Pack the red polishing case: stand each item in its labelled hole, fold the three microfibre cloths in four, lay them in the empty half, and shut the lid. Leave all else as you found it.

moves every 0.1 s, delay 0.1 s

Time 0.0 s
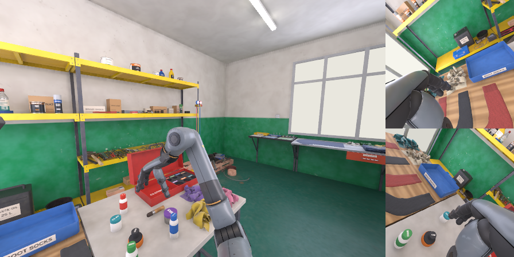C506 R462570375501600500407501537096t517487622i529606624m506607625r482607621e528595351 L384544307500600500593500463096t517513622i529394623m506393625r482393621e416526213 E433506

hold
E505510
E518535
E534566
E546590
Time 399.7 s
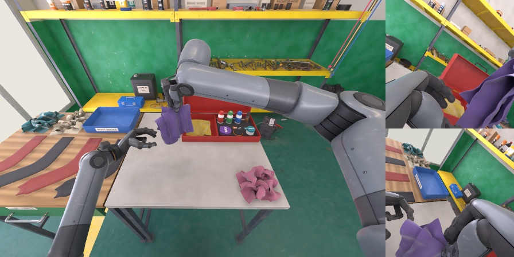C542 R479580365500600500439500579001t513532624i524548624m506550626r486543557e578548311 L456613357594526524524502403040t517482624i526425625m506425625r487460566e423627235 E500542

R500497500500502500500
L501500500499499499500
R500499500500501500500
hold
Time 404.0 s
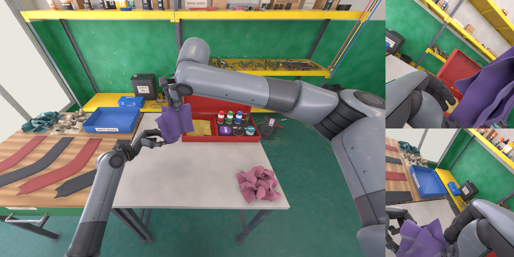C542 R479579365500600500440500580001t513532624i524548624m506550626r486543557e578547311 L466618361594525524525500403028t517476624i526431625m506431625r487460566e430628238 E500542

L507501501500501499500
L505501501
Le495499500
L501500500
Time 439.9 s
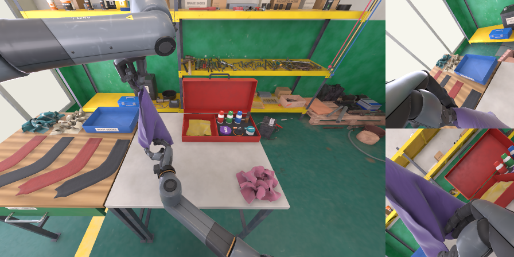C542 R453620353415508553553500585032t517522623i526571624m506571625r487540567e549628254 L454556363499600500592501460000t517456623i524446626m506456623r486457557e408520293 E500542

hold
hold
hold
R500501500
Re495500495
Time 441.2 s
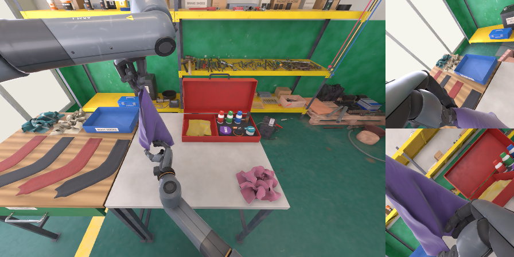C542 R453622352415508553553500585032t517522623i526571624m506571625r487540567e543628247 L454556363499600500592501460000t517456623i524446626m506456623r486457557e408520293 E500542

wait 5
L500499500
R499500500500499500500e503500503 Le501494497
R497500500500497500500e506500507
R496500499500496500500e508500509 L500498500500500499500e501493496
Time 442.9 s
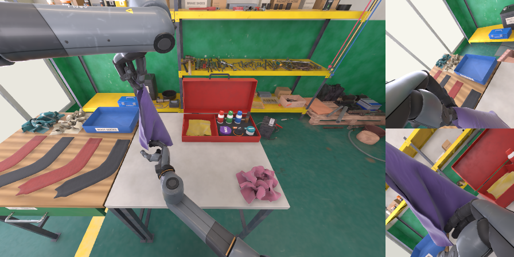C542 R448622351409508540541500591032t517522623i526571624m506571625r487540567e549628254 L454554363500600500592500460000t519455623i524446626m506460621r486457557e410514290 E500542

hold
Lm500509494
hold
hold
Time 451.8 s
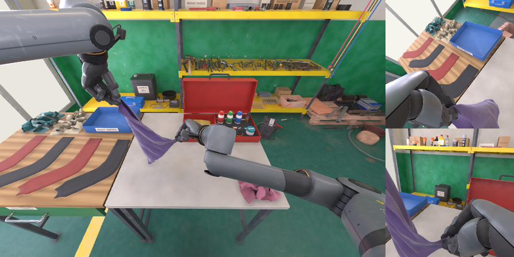C542 R485604349444582509493485599000t517545623i524553626m506542622r486543556e597590290 L435565354537593493590462477000t519455623i524445626m506460620r486457557e392517273 E500542

R507490500500497492500 L497507497499499497500
R507489500500497492500 L497507497499499496500
R506490499499497492500e503480509 L498506496499499496500
R506490499499496492500 L498507496499498497500
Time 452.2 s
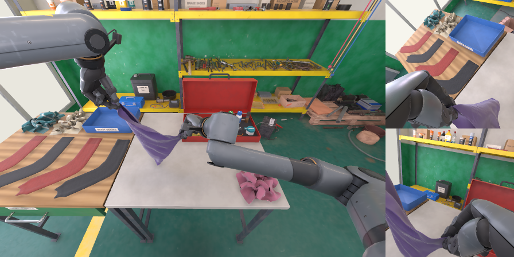C542 R489599349455589506486487598000t517545623i524553626m506542622r486543556e599582294 L434569353543590492588456479000t519455623i524445626m506460620r486457557e390519271 E500542

R506490500500496492500 L498507497499498497500
R506489500500497492500 L498507497499499497500
R505489500499497492500 L499507497499499497500
R505489499499497492500 L499508497499499497500
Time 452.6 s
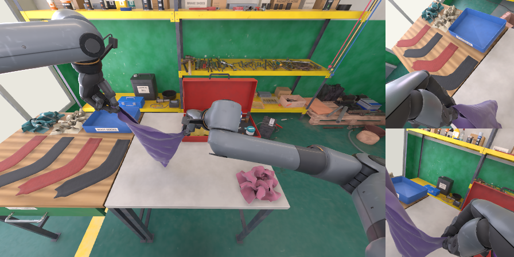C542 R492595349465594504480488597000t517545623i524553626m506542622r486543556e599575297 L434571351546588491586453482000t519455623i524445626m506460620r486457557e388520270 E500542

R505489499499497492500 L499508496499499497500
R504489500500496492500 L500508496499498496500
R504489500500496492500 L500507497499498496500
R504489500499497492500 L500507497499499497500
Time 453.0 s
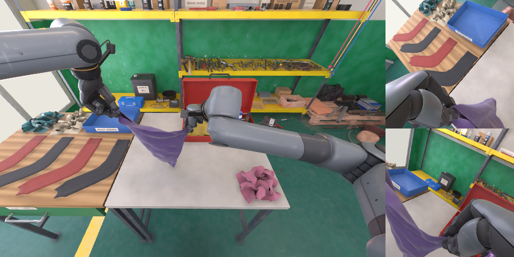C542 R494591349477597502474491596000t517545623i524553626m506542622r486543556e598569300 L434575350551585491584448484000t519454623i524445626m506460620r486457557e387521268 E500542

R503489500499497492500 L501508496499499497500
R502489500500497492500 L501509496499499497500
R502489499500497492500 L501508497499498497500
R502490499499497492500 L502507497499498497500
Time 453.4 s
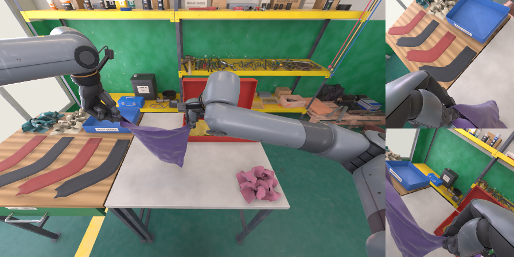C542 R496586349489599501468495595000t517545623i524553626m506542622r486543556e595563302 L434579348555583491582444486000t519454623i524445626m506460620r486457557e386523267 E500542

R502491500499497493500 L502506497499499497500
R501492500500497495500 L501505498e500498498
R501494499500498496500 L501505498499499498500
R501496500500499497500 L502503498
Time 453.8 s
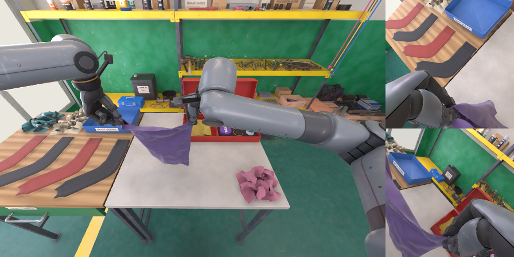C542 R497583349498600501464499593000t517545623i524553626m506542622r486543556e593560304 L435581348558581491580441488000t519454623i524445626m506460620r486457557e386523266 E500542

R500498500
hold
L500500500
hold
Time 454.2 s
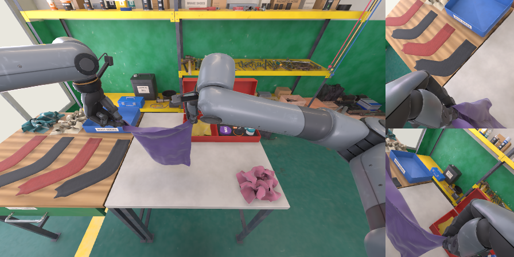C542 R497582349500600501464499593000t517545623i524553626m506542622r486543556e592559305 L435582347559580491579440489000t519454623i524445626m506460620r486457557e386523266 E500542

hold
hold
hold
hold
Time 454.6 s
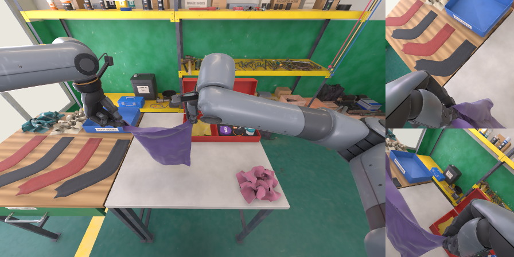C542 R497582349500600501463499593000t517545623i524553626m506542622r486543556e592559305 L435582347559580491579440489000t519454623i524445626m506460620r486457557e386523266 E500542

hold
hold
hold
hold
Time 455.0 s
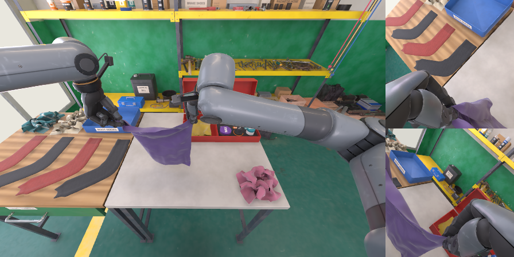C542 R497582349500600501464499593000t517545623i524553626m506542622r486543556e592559305 L435582347559580491579440489000t519454623i524445626m506460620r486457557e386523266 E500542

hold
hold
hold
hold
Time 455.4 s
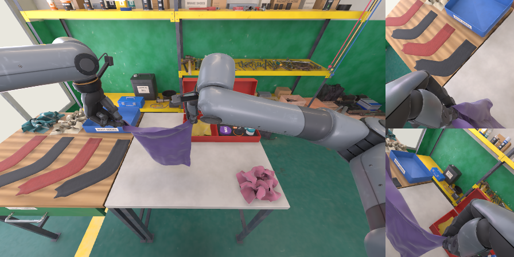C542 R497582349500600501464499593000t517545623i524553626m506542622r486543556e592559305 L435582347559580491579440489000t519454623i524445626m506460620r486457557e386523266 E500542

hold
hold
hold
L500500499499498499500
R501500499 L499500499497497499500
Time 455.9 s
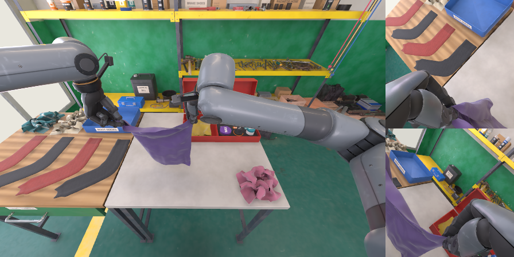C542 R497582349500600501464499593000t517545623i524553626m506542622r486543556e592559305 L435582347560580491579440490000t519454623i524445626m506460620r486457557e386523266 E500542

L498500499496496499500
R501500499 L499500499495494498500
R501500499 L499500499494492498500
R501500499 L498500499493491498500
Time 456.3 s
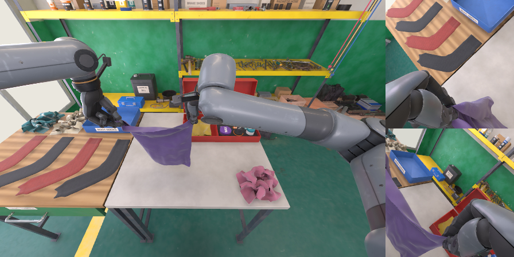C542 R498582348500600501464499593000t517545623i524553626m506542622r486543556e593559304 L435582347562578491578438502000t519454623i524445626m506460620r486457557e386523268 E500542

R502500498 L498500499492490497500
L497500498492490497500
R501500498499500499500 L497500498492491498500
R501500498 L498501498492491498500
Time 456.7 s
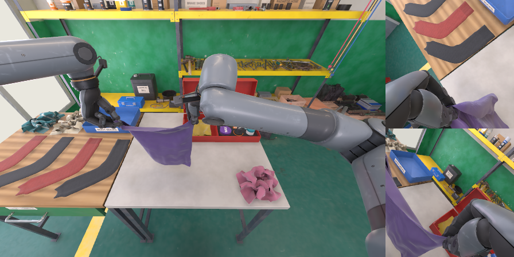C542 R498582348501600500464500593000t517545623i524553626m506542622r486543556e593559304 L434582346567573492573436523000t519455623i524445626m506460620r486457557e387523270 E500542

R501500499 L498501499492490497500
R502500499 L497500499492490497500
L498500498492491498500
R501499498 L498500498492491498500
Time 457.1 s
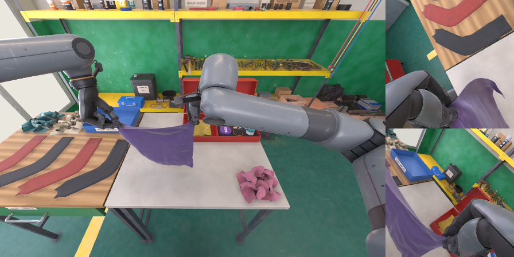C542 R499582347501600500464500593000t517545623i524553626m506542622r486543556e594559304 L433582345571570493566436539000t519455623i524444626m506460620r486457557e388523272 E500542

R501499498 L498500498493492498500
R501500499 L498500498495493498500
R501500499 L498500499496495499500
L499500499497497499500
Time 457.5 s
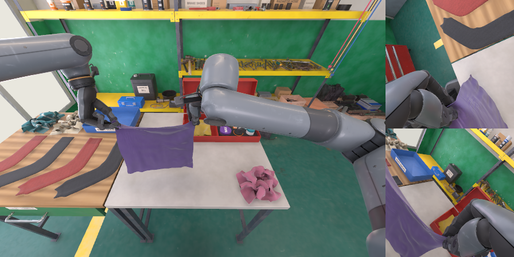C542 R499582347501600500464500593000t517545623i524553626m506542622r486543556e594559304 L433582345574567495559439552000t519454623i524445626m506460620r486457557e388524273 E500542

L499500500498498499500
L499500500
hold
hold
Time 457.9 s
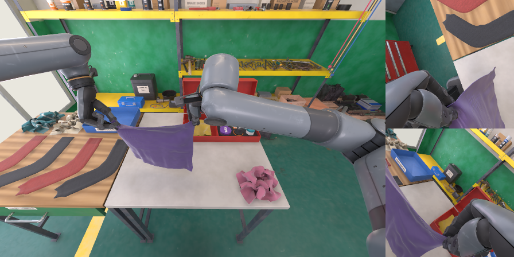C542 R499582347501600500464500593000t517545623i524553626m506542622r486543556e594559304 L432582345574567495558439553000t519454623i524445626m506460620r486457557e388524273 E500542

hold
hold
hold
hold
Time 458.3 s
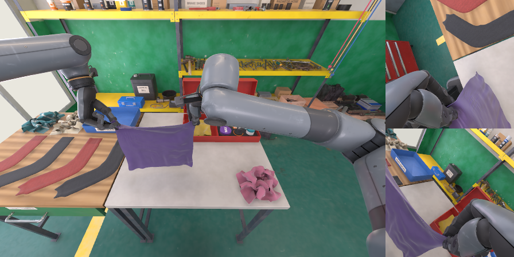C542 R499582347501600500464500593000t517545623i524553626m506542622r486543556e594559304 L432582345574567495558439553000t519454623i524445626m506460620r486457557e388524273 E500542

hold
hold
hold
hold
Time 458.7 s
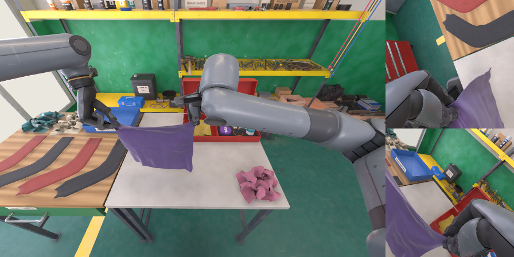C542 R499582347501600500464500593000t517545623i524553626m506542622r486543556e594559304 L432582345574567495558439553000t519454623i524445626m506460620r486457557e388524273 E500542

hold
hold
hold
hold
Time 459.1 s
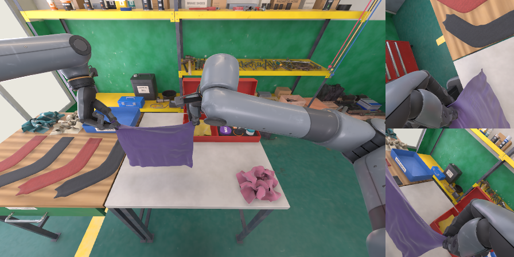C542 R499582347501600500464500593000t517545623i524553626m506542622r486543556e594559304 L432582345574567495558439553000t519454623i524445626m506460620r486457557e388524273 E500542

hold
hold
hold
hold
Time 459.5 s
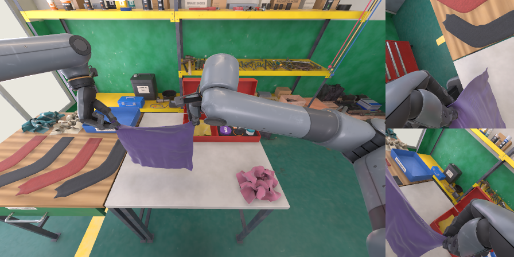C542 R499582347501600500464500593000t517545623i524553626m506542622r486543556e594559304 L432582345574567495558439553000t519454623i524445626m506460620r486457557e388524273 E500542

hold
hold
hold
hold
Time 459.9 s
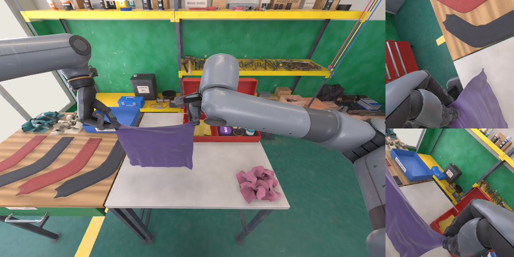C542 R499582347501600500464500593000t517545623i524553626m506542622r486543556e594559304 L432582345574567495558439553000t519454623i524445626m506460620r486457557e388524273 E500542

hold
hold
hold
hold
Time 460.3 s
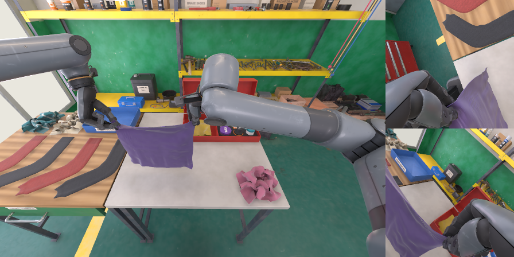C542 R499582347501600500464500593000t517545623i524553626m506542622r486543556e594559304 L432582345574567495558439553000t519454623i524445626m506460620r486457557e388524273 E500542

hold
hold
hold
hold
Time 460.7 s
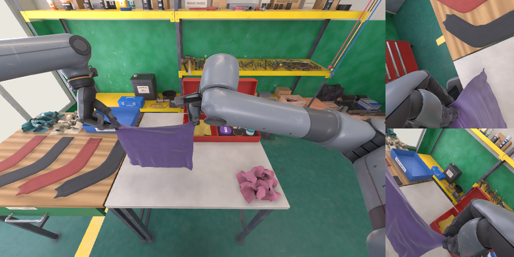C542 R499582347501600500464500593000t517545623i524553626m506542622r486543556e594559304 L432582345574567495558439553000t519454623i524445626m506460620r486457557e388524273 E500542

hold
hold
hold
hold
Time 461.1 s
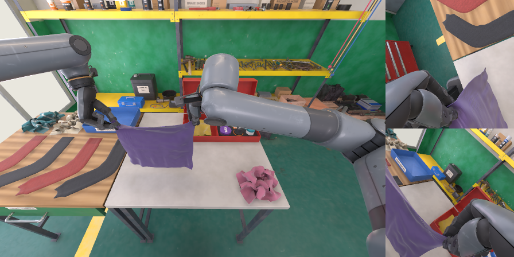C542 R499582347501600500464500593000t517545623i524553626m506542622r486543556e594559304 L432582345574567495558439553000t519454623i524445626m506460620r486457557e388524273 E500542

hold
R501501499500499500500 L500500499
R501501498 L500501498
R501501496500498500500 L501502496
R502502495500498500500 L501502495
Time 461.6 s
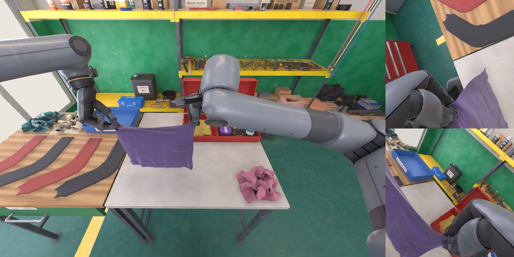C542 R499582346500600500462500592000t517545623i524553626m506542622r486543556e595559303 L433583344574567495558439553000t519454623i524445626m506460620r486457557e388524272 E500542

R502503494500497500500e506498496 L501502494
R502503493500497500500 L502503493
R502504493500497500500 L502504493
R502504493500497500500 L501504493
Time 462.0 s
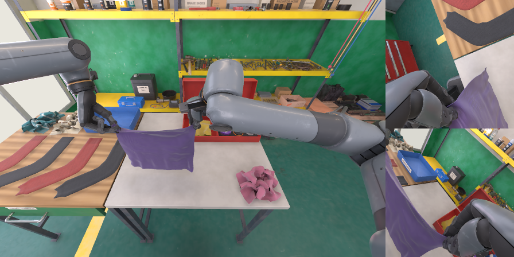C542 R500584343500600500458500591000t517545623i524553626m506542622r486543556e597559301 L434584341574567495558439553000t519454623i524444626m506460620r486457557e387524270 E500542

R503504493500497500500 L501503493500499500500
R502504493500497500500 L502503493
R502503493500497500500 L502503493
R502503493500497500500 L501503493
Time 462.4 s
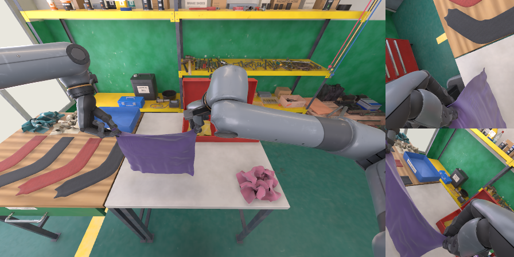C542 R501586340500600500454500589000t517545623i524553626m506542622r486543556e600560300 L434586338574567496558439554000t519454623i524444626m506460620r486457557e386525268 E500542

R502504494500497500500 L501503493
R502503495500497500500 L501503494
R501502496 L500502497
R501501497 L500501498
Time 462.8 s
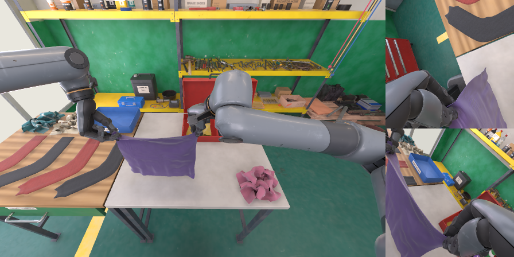C542 R502587338499600500451499587000t517545623i524553626m506542622r486543556e602561298 L435587336574567496558439554000t519454623i524445626m506460620r486457557e385525266 E500542

R501501499
hold
hold
hold
hold
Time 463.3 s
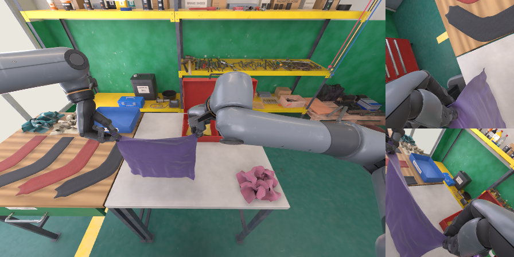C542 R502587337500600500451500587000t517545623i524553626m506542622r486543556e602561298 L435587336574567496558439554000t519454623i524445626m506460620r486457557e385525266 E500542

hold
hold
hold
hold
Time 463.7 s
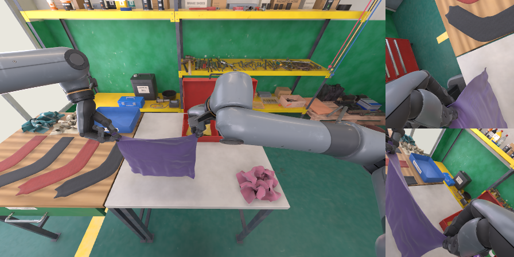C542 R502587337500600500451500587000t517545623i524553626m506542622r486543556e602561298 L435587336574567496558439554000t519454623i524445626m506460620r486457557e385525266 E500542

hold
hold
hold
hold
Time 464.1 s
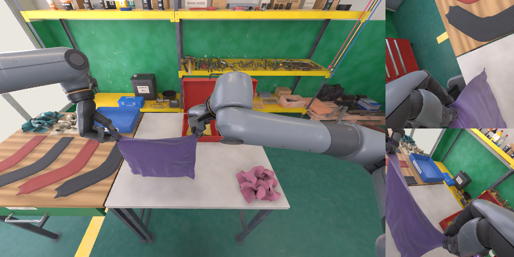C542 R502587337500600500451500587000t517545623i524553626m506542622r486543556e602561298 L435587336574567496558439554000t519454623i524445626m506460620r486457557e385525266 E500542

hold
hold
hold
hold
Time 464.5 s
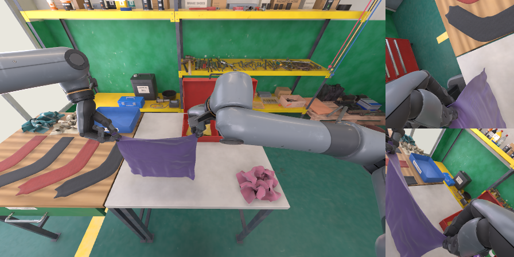C542 R502587337500600500451500587000t517545623i524553626m506542622r486543556e602561298 L435587336574567496558439554000t519454623i524445626m506460620r486457557e385525266 E500542

hold
hold
hold
hold
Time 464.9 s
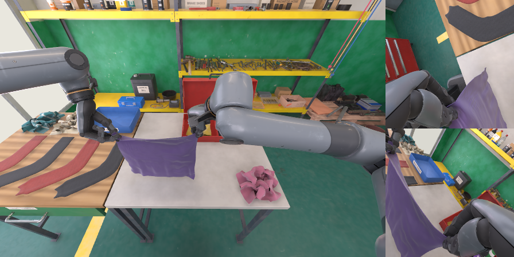C542 R502587337500600500451500587000t517545623i524553626m506542622r486543556e602561298 L435587336574567496558439554000t519454623i524445626m506460620r486457557e385525266 E500542

hold
hold
R500501501 L500501501
R500504502500499499500 L500503502499500501500
R500507504 L499507504e503498505
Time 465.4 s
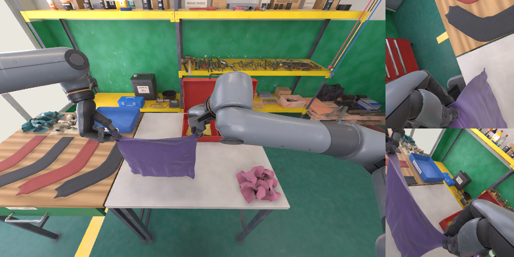C542 R502587338500600500451500587000t517545623i524553626m506542622r486543556e602562298 L435588336574567496558439554000t519454623i524445626m506460620r486457557e385525267 E500542

R500510507 L499510507e504498507
R500512509499501500500 L500511510
R501512511 L499512511
R500511514500501500500 L499511513
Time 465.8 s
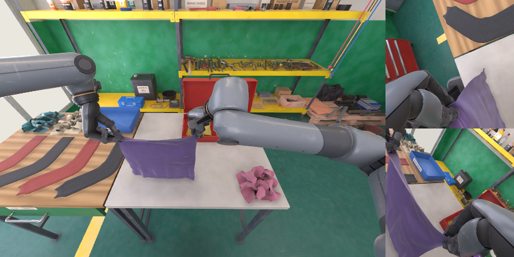C542 R502592341500600499451501587000t517545623i524553626m506542622r486543556e601564298 L435592339574567495558440554000t519454623i524445626m506460620r486457557e387525271 E500542

R500509515501502500500 L499509515501500500500
R501507516501502500500 L499507516
R501506516500502500500 L500506516
R500505517500503500500 L500505517
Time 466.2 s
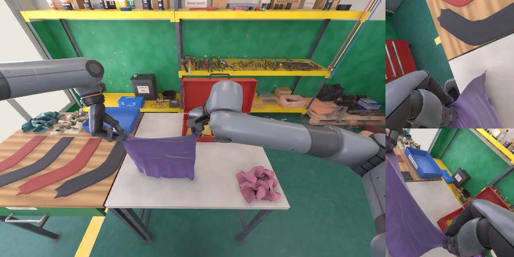C542 R501596349500600499454501589000t517545623i524553626m506542622r486543556e599566300 L435597347574567495559439554000t519455623i524445626m506460620r486457557e390527277 E500542

R500504517500503500500 L499504517501500500500
R500505517500503500500 L499505517
R501505517500503500500 L499505516501499500500
R501505517501503500500 L499505516502499500500
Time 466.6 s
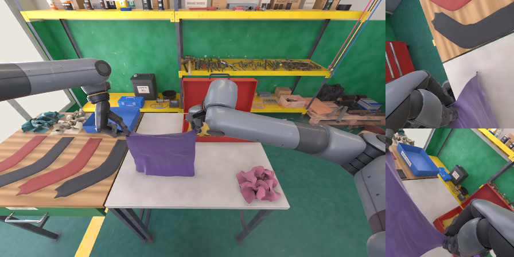C542 R501599356500600499458501591000t517545623i524553626m506542622r486543556e596567301 L434599355574567496558439553000t519454623i524445626m506460620r486457557e393529283 E500542

R500505516501503500500 L499505516
R500506516500503500500 L500507516502500501500
R500508516500503500500 L500508515
R501509515501503499500 L499509515502500500500
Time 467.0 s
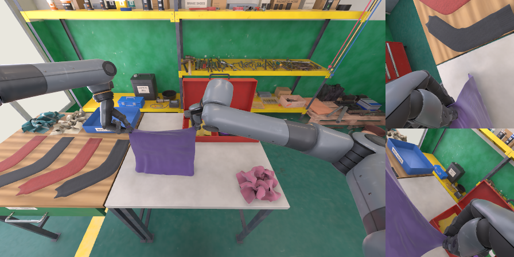C542 R501601363500600499462501592000t517545623i524553626m506542622r486543556e592568303 L434602361574568497559438552000t519454623i524445626m506460620r486457557e397531289 E500542

R501510514501503499500 L499510514503500500500e508503508
R500510514500502500500e495501503 L500510513503500500500
R501510514500502500500 L500509513503499500500
R501510513500503500500 L499510513503499500500
